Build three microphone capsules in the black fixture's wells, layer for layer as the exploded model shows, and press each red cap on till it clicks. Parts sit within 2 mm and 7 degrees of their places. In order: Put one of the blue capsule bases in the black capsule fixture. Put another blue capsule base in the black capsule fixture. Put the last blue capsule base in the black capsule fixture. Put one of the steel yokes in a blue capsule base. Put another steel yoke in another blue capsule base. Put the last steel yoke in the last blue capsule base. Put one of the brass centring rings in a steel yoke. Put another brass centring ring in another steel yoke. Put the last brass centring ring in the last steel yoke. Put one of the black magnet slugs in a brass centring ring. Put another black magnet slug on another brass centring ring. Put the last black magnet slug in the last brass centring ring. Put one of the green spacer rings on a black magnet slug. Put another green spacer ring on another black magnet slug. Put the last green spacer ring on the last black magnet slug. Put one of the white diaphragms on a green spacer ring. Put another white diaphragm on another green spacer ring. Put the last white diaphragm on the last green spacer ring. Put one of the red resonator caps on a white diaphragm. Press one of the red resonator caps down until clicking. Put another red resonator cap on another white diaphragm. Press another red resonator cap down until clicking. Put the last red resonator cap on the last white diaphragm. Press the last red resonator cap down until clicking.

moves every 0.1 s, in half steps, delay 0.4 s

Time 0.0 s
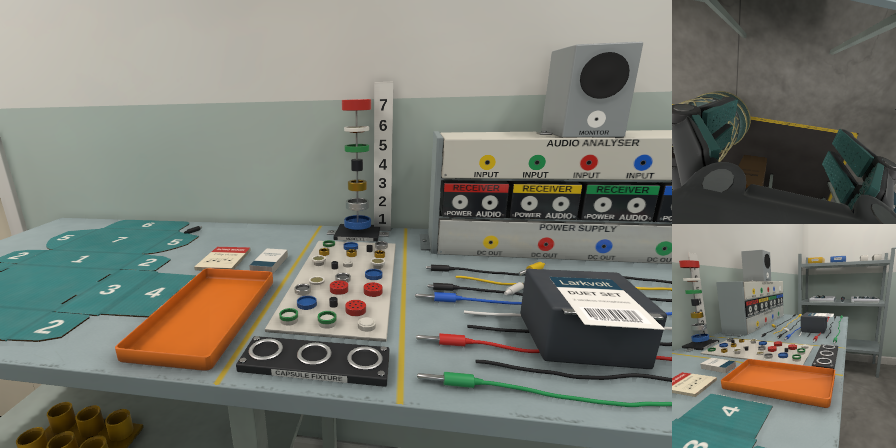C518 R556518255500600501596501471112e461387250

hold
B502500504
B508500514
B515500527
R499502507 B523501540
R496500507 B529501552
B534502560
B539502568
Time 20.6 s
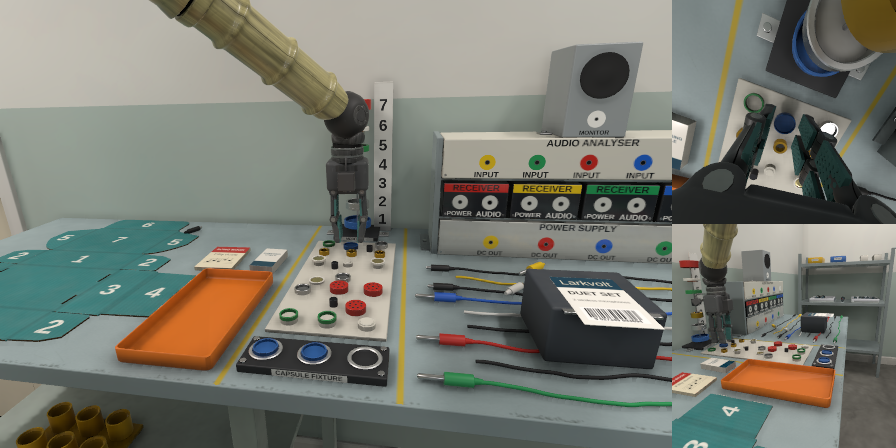C518 R506566443500600500599500490033e431448370

R501502499
R503508497
R503512497
R501512499e507504501
R500510500e507502501
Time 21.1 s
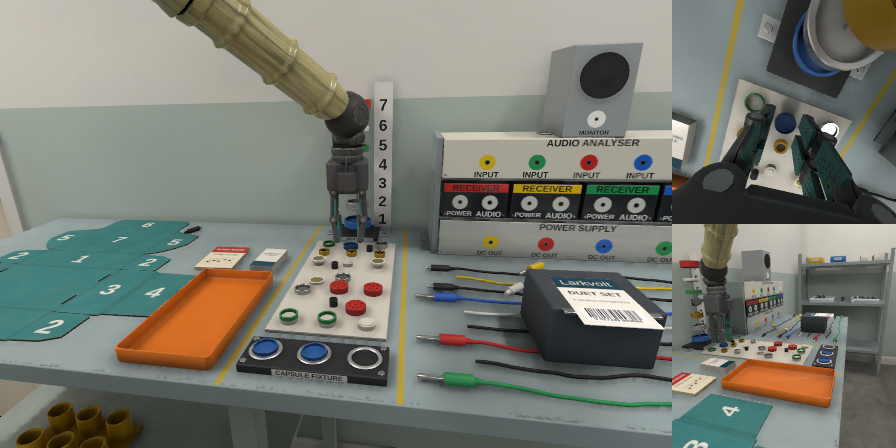C518 R506566443500600500599500490033e431447370

R499508499
R499504499
R499502499
R499500499500500500493
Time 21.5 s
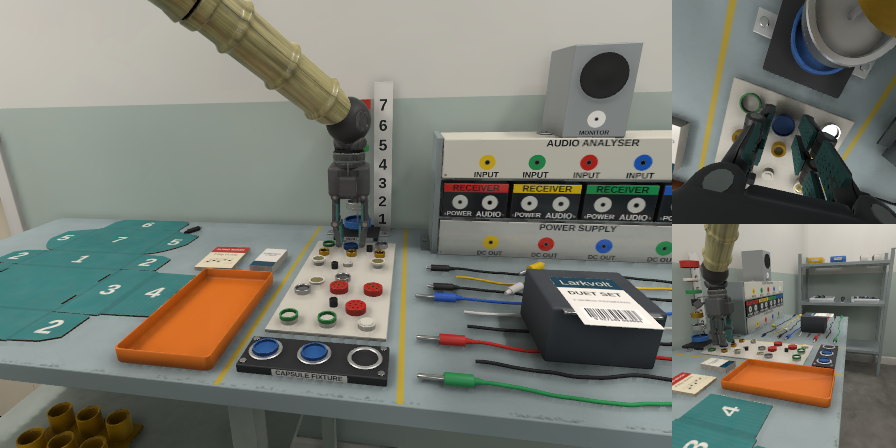C518 R507569442500600500599500490033e432449371

hold
hold
hold
R500498500
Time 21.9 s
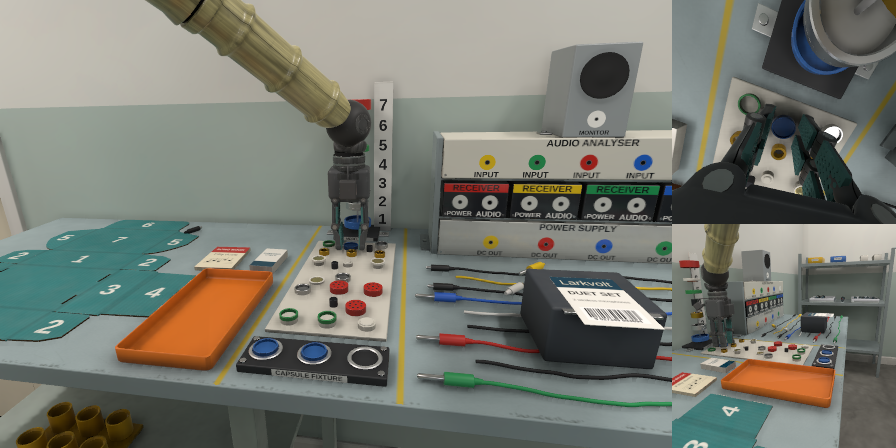C518 R507570442500600500599500490033e433449371

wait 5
R499498499
hold
hold
R499478499
R499460496
R500460480
R501472459e490462485
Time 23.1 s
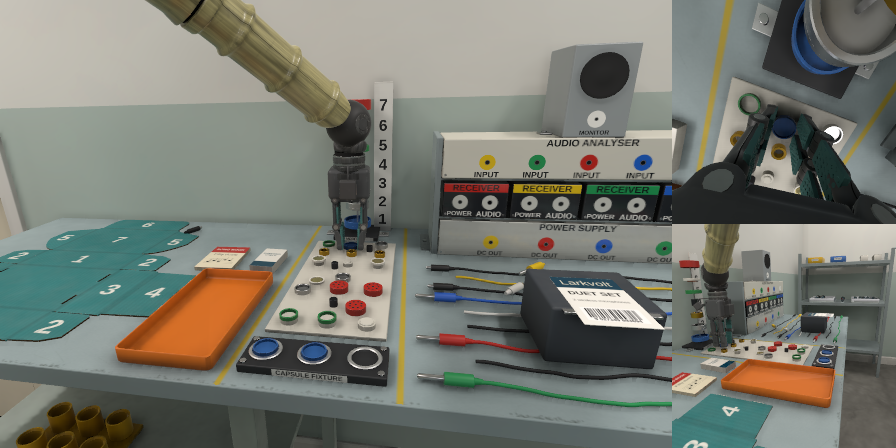C518 R507570442500600500599500490028e433449371

R502482435500502500500e488452480
R501486415e484446476
R500490400499502499500e485444475
R498492393499502499500e490444473
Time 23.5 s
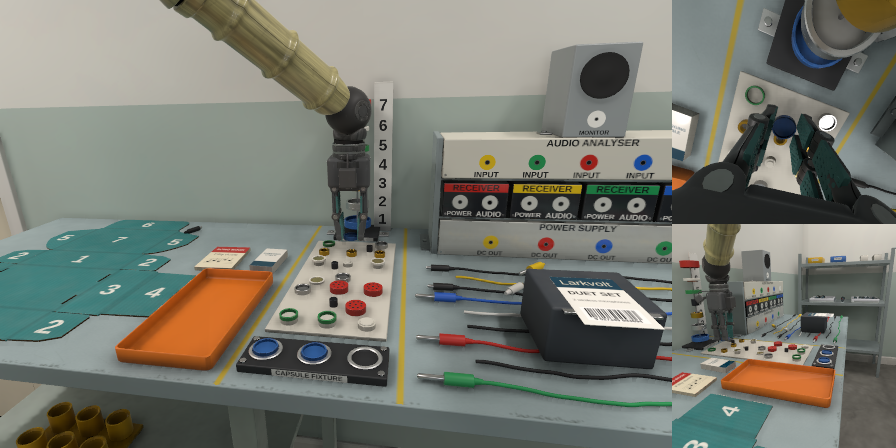C518 R507563439500600500599500490028e431445370

R501496390500504500500e495446473
R502498391e501450473
R502498388497502500500e507450473
R499498388497502500500e512452473
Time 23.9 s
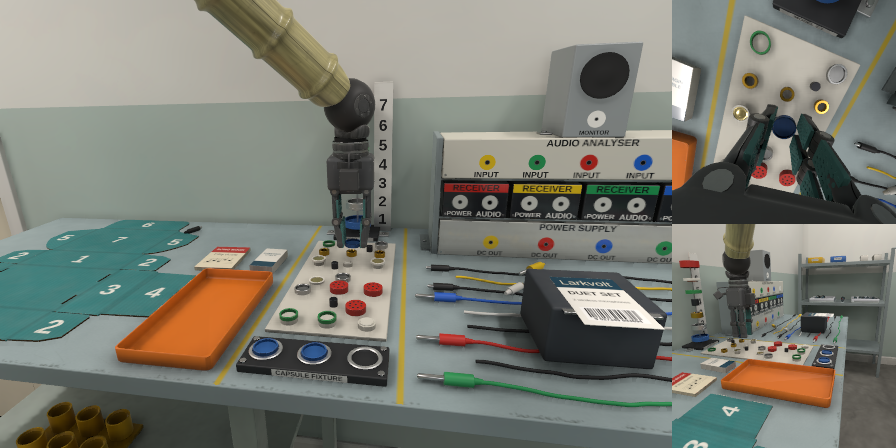C518 R507561420500600500599500488028e428433365

R499498388e518454473
R501500390499502499500e524456473
R504504395e529460475
R503506405497502500500e535468478
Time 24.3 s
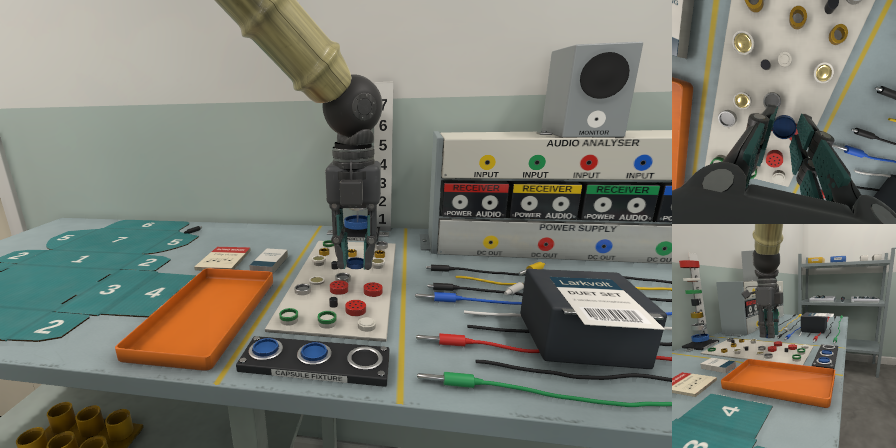C518 R507561396500600501599500486028e429421358

R501508424499504501500e531476482
R500508439e528484488
R501506459e518490493
R501504476e511496497
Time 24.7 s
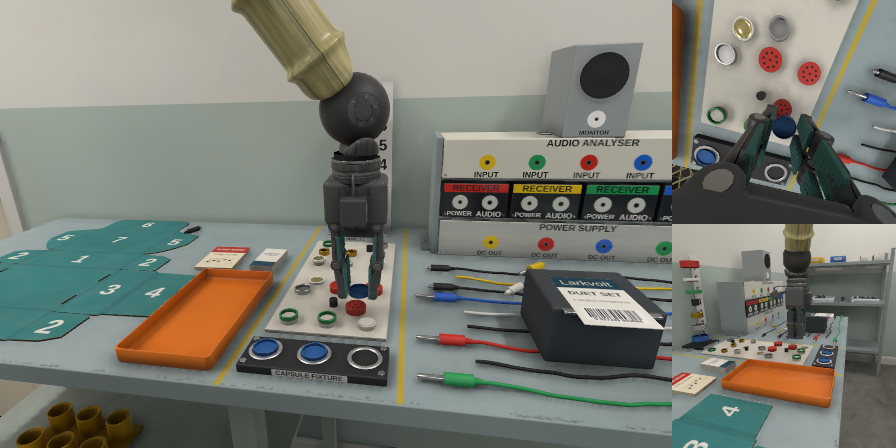C518 R508561373501600501599500485028e434411352

R500502489499502499500e503500500
hold
hold
hold
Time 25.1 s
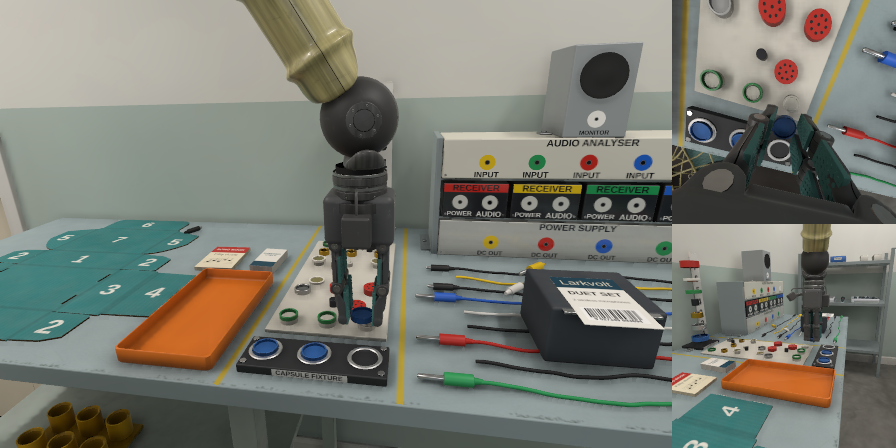C518 R508563362500600501599500484028e441406349

hold
R500500486
R498500470
R498502459
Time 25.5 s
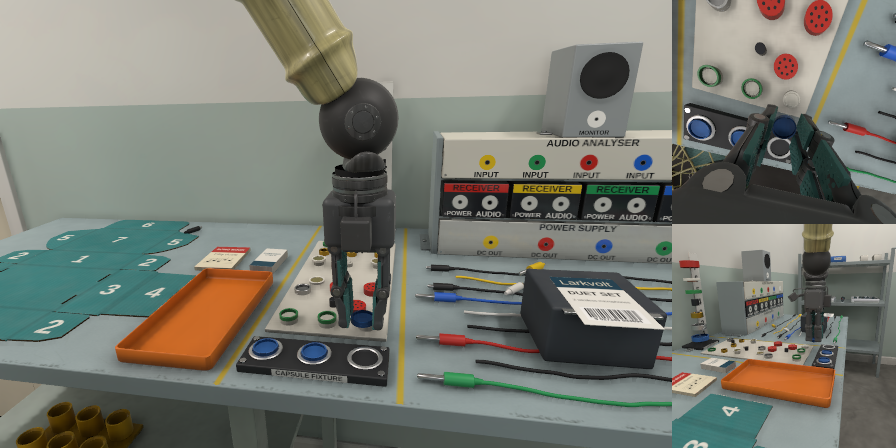C518 R508563361500600500599500483028e442406349

R499506455e538482484
R499510460e542486485
R499512469499500501500e537492491
R498512482e524500498
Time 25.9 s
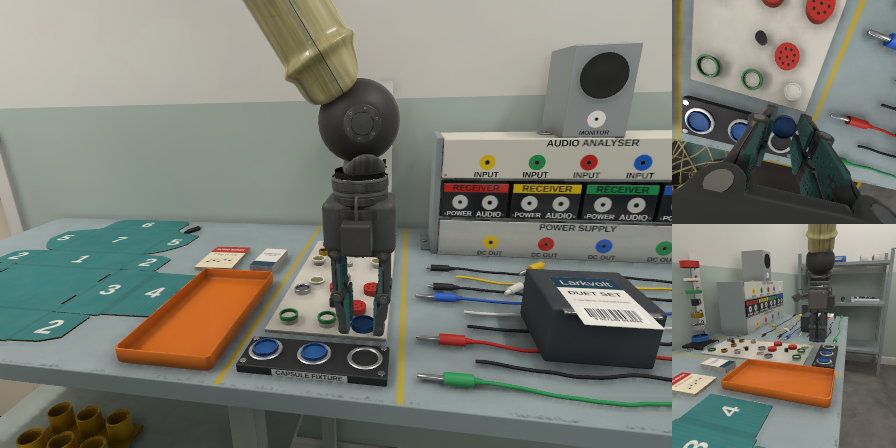C518 R508564357500600500599500483028e443405348

R498510493e516502501
R499508496e509504503
R499506499e506504503
R500506500e507504501
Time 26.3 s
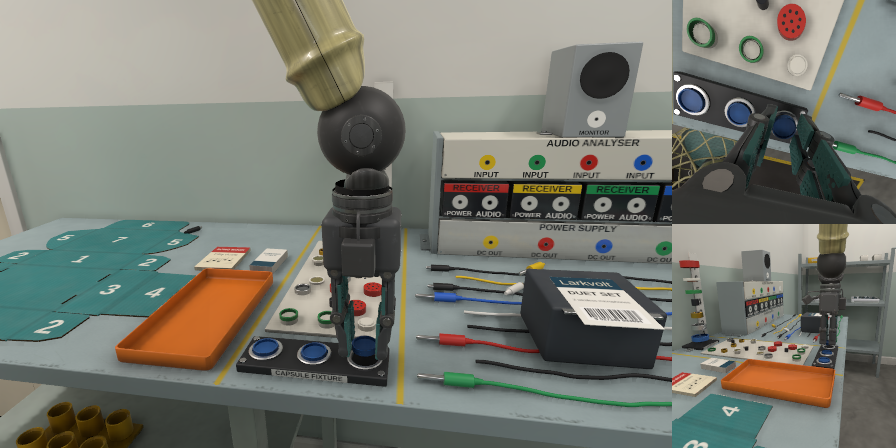C518 R508566349500600500599500483028e452402345

R500506500e509504503
Re504502501
R499502499
hold
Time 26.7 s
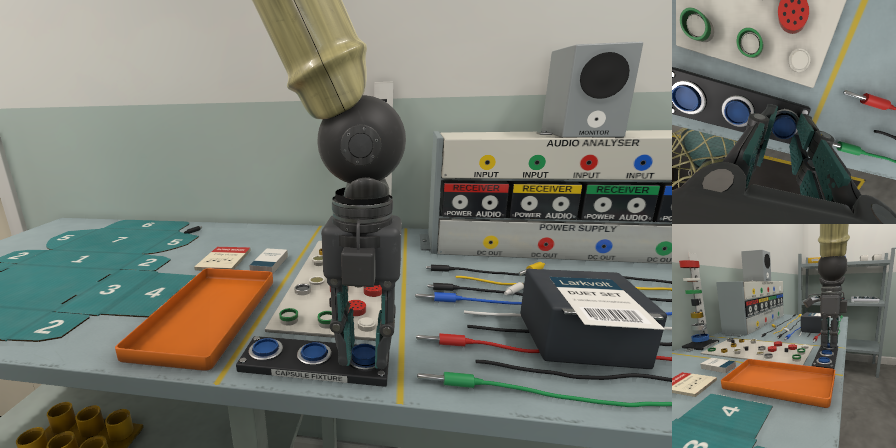C518 R508568349500600500599500483028e454402345

hold
R499500499500500500505
hold
hold
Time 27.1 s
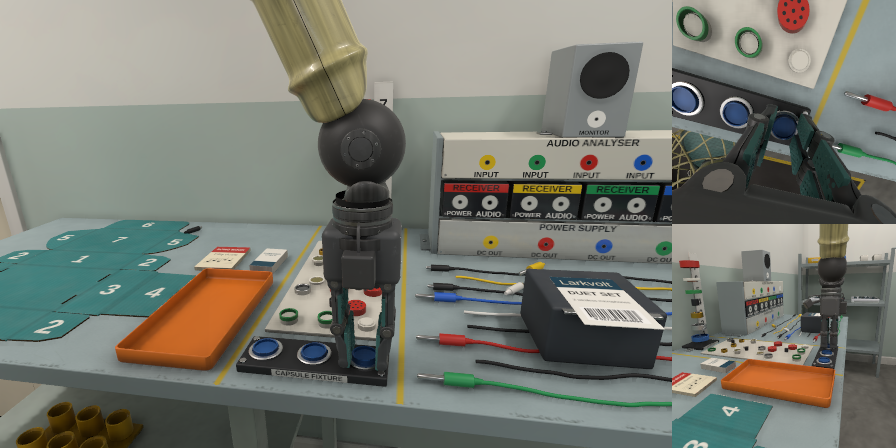C518 R508569349500600500599500483028e455403345

hold
hold
hold
R500486500
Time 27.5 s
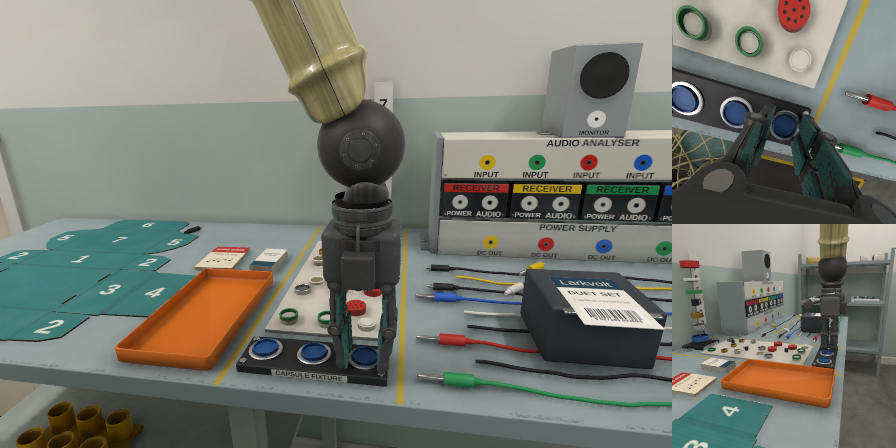C518 R508569349500600500599500483034e455403345

R499472501500500500496
R490468516500506500500
R482474533500514500500
R474482553500518500500e421518516
R467488571500518500500e417524517
R462490583501516499500e411532520
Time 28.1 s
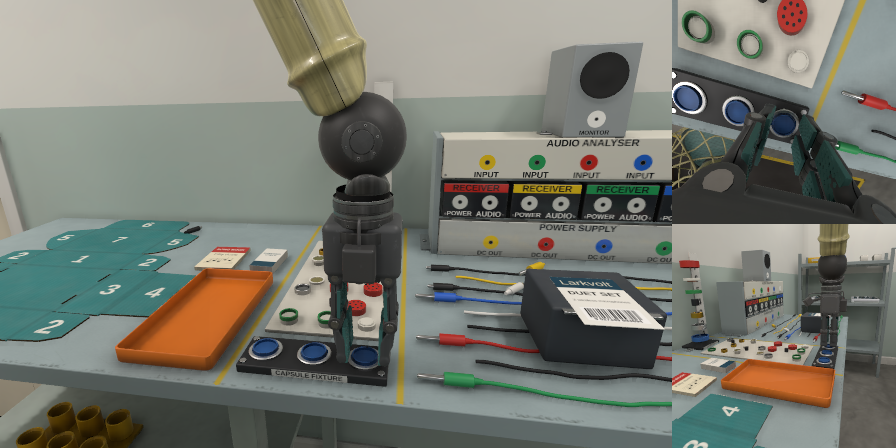C518 R508566349500600500599500483033e452402345

R458494587501516499500e414538520
R455500590500518500500e425542520
R456506588501518501500e437542517
R460510584501516501500e447542515
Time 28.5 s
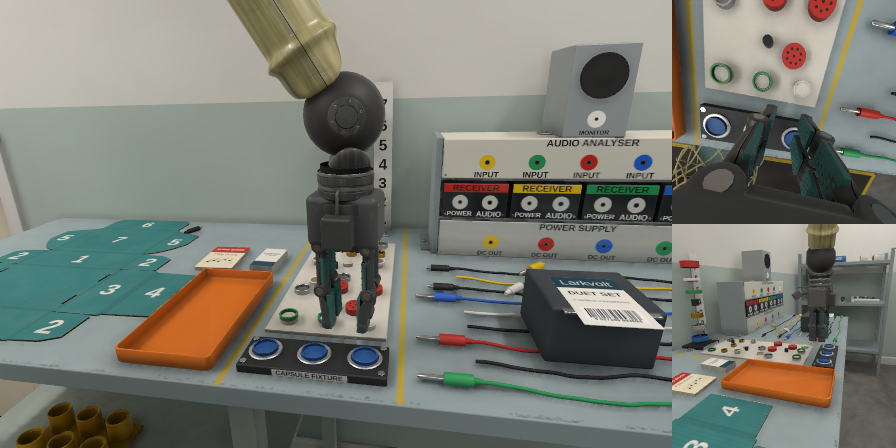C518 R503562360500600500596500471030e435405347

R463512576501516501500e455542515
R470514563501516499500e466536515
R478514548501516499500e476530513
R485512533501514501500e486522509
